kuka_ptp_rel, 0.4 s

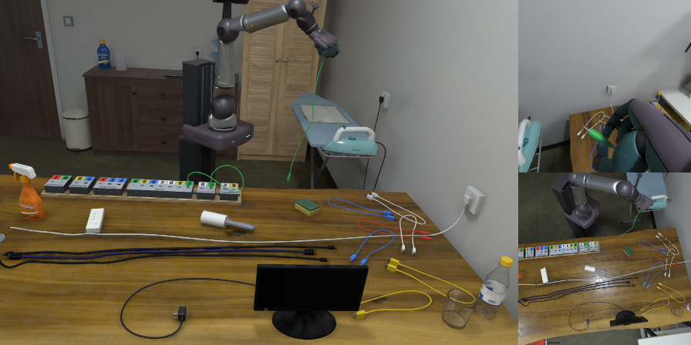R joints 28 4 29 66 22 72 7, 519 104 1391, -3 46 -89, 100 5 -1, 1, tips 19 35 106, 19 56 108, 6 45 62, -10 43 56, -22 42 51. Torso joints 686. Base. Camera 1215 -1425 1647, -49 76 -43, 82 57 7

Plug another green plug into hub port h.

GRIP(0.5)
